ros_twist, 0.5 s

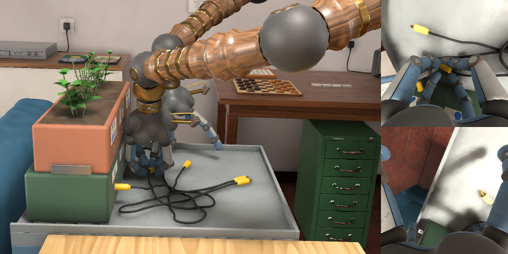R 727 -51 33, -4 -20 -98, 19 96 -21, 195, tips 0 -136 159, 137 0 162, 0 138 162, -139 0 162. L 752 114 26, 3 -32 -95, -77 59 -23, 34, tips 0 27 179, 27 0 179, 0 -27 179, -27 0 179. Camera 495 1308 510, 13 -95 -30, -99 -14 3

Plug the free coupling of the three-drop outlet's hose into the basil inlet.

right_twist: {linear: {x: -0.001, y: -0.002, z: -0.002}, angular: {x: 0.00, y: 0.00, z: 0.00}}
right_gripper: {position: 0.195}
right_thumb: {thumb_x: 0.000, thumb_y: 0.000, thumb_z: 0.000}
right_index: {index_x: 0.000, index_y: 0.000, index_z: 0.000}
right_middle: {middle_x: 0.000, middle_y: 0.000, middle_z: 0.000}
right_ring: {ring_x: 0.000, ring_y: 0.000, ring_z: 0.000}
left_twist: {linear: {x: 0.000, y: -0.001, z: 0.000}, angular: {x: -0.01, y: -0.01, z: 0.01}}
left_gripper: {position: 0.033}
left_thumb: {thumb_x: 0.000, thumb_y: -0.005, thumb_z: -0.001}
left_index: {index_x: -0.005, index_y: 0.000, index_z: -0.001}
left_middle: {middle_x: 0.000, middle_y: 0.005, middle_z: -0.001}
left_ring: {ring_x: 0.006, ring_y: 0.000, ring_z: 0.000}
